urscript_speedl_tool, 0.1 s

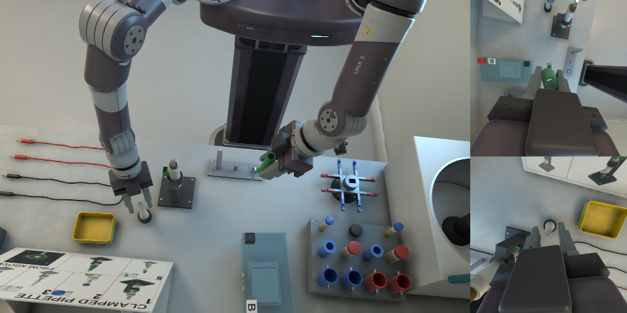R -180 936 356, 13 92 -36, -94 0 -35, 38. L 126 702 362, -43 90 3, 8 0 100, 29. Base. Camera 1809, 7 88 48, 100 -8 0

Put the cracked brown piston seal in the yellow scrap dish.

speedl(in_tool([0.079, -0.009, -0.216, 0.00, 0.00, 0.00]), a=5) # right
rq_move(152) # right
speedl(in_tool([0.000, 0.000, 0.000, 0.00, 0.00, 0.00]), a=5) # left
rq_move(255) # left
set_base([0.000, 0.000, 0.00])
